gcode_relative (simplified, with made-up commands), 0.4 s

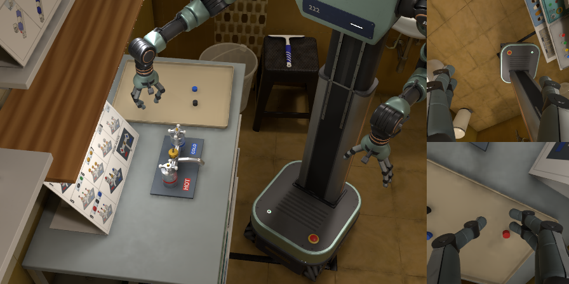R 415 -527 938, 0 0 -100, 86 -51 0, 35, tips 0 -27 145, 12 25 147, -12 26 147. L 243 249 971, -1 -2 -100, -7 -100 2, 126, tips 0 75 145, 12 -74 147, -12 -74 147. Base. Camera 1306 462 2244, -51 -40 -76, -61 79 -1

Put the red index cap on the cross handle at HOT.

T1 G91 G1 X-22.6 Y-65.3 Z-26.3 A0.2 B-0.1 C-9.7 S34.8
